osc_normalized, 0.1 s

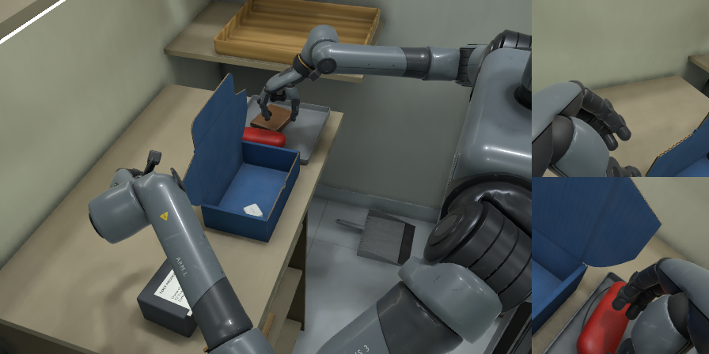R 569 -345 116, -4 13 -99, 98 18 -2, 49, tips 17 14 124, 26 79 125, 6 80 124, -13 40 66. L 621 111 246, -16 -71 -68, -99 16 6, 28, tips 17 -24 124, 26 -69 125, 6 -69 124, -15 -70 121. Base. Camera 145 615 880, 32 -65 -68, -91 -41 -4

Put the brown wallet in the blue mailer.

[0.063, -0.133, -0.009, -0.002, 0.000, -0.090, -0.01, 0.000, 0.000, 0.000, 0.000, 0.000, 0.000, 0.000, 0.000, 0.000, 0.000, 0.000, 0.000, 0.000, 0.000, 0.000, 0.000, 0.000, 0.000, 0.42, 0.000, 0.000, 0.000, 0.000, 0.000, 0.000, 0.000, 0.000, 0.000, 0.000, 0.000, 0.000, 0.000, 0.000, 0.000]
